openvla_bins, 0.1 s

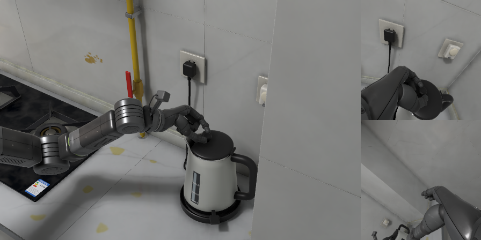R -348 198 705, 66 -38 65, 75 36 -56, 96, tips 15 -12 123, 21 106 124, 4 106 125, -13 107 122, -28 104 102. L 65 39 1236, 77 61 20, -29 61 -74, 11, tips 15 -28 123, 16 -65 124, 6 -43 72, -10 -40 65, -21 -39 58. Camera 1047, -2 -78 -62

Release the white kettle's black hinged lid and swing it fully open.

128 128 128 128 128 128 255 128 128 128 128 128 128 128 128 128 128 128 128 128 128 128 129 130 129 128 128 128 35 127 137 130 127 119 130 128 128 130 128 128 129 128 128 129
